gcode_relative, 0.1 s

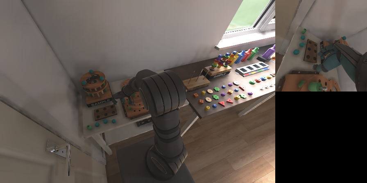R 431 102 149, 4 -1 -100, 50 86 1, 34, tips 12 16 105, 20 63 105, 5 63 106. Base. Camera 12 132 744, 61 -22 -76, -34 -94 0

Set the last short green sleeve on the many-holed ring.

G91 G1 X-2.8 Y22.3 Z-7.4 A0.0 B0.2 C0.0 S34.1
